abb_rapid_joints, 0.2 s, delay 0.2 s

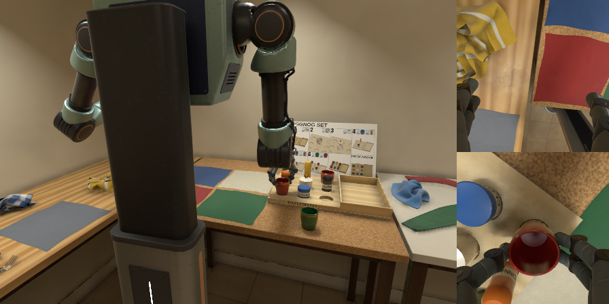R joints 6 1 92 1 -97 -123, 455 -245 77, 0 -1 -100, -54 84 -1, 49, tips 0 -33 145, 12 33 146, -12 33 146. L joints 4 37 118 43 -115 109, 406 358 244, 0 -1 -100, 0 -100 1, 126, tips 0 75 145, 12 -74 147, -12 -74 147. Torso joints 865. Base. Camera -599 -321 510, 92 27 -28, 27 -96 -2
T_ROB_R: MoveAbsJ [6.3,1.1,91.5,0.8,-97.4,-122.9], vmax, fine, tool0;
T_ROB_R: g_MoveTo 48.6;
T_ROB_R: Set_thumb [0.0,-32.7,145.3];
T_ROB_R: Set_index [11.5,33.0,146.4];
T_ROB_R: Set_middle [-11.5,33.0,146.4];
T_ROB_L: MoveAbsJ [3.9,37.5,117.9,42.5,-115.2,108.5], vmax, fine, tool0;
T_ROB_L: g_MoveTo 126.1;
T_ROB_L: Set_thumb [0.0,75.1,145.4];
T_ROB_L: Set_index [11.5,-74.1,146.5];
T_ROB_L: Set_middle [-11.5,-74.1,146.5];
Set_torso [865.1];
Set_base [0.0,0.0,0.0];

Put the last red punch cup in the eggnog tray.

T_ROB_R: MoveAbsJ [6.2,1.1,90.4,0.8,-96.1,-123.0], vmax, fine, tool0;
T_ROB_R: g_MoveTo 33.6;
T_ROB_R: Set_thumb [0.0,-24.0,143.7];
T_ROB_R: Set_index [11.5,26.2,145.4];
T_ROB_R: Set_middle [-11.5,26.2,145.4];
